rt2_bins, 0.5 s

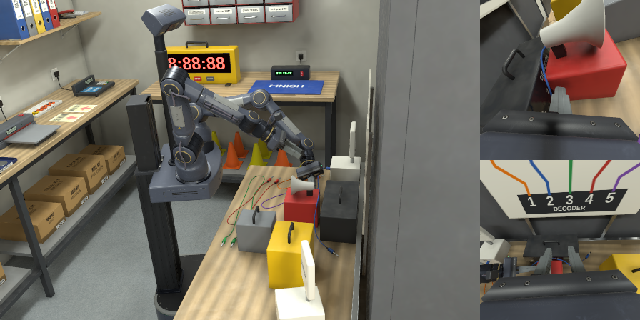R 506 -360 1150, 80 -14 -58, -17 -98 0, 32. L 584 -225 899, 5 -85 -52, -88 21 -42, 0. Base. Camera 344 -2006 1957, -3 89 -45, 100 0 -8

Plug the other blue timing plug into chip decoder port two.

0 128 128 128 128 128 128 181 127 127 86 128 128 128 255 128 128 128
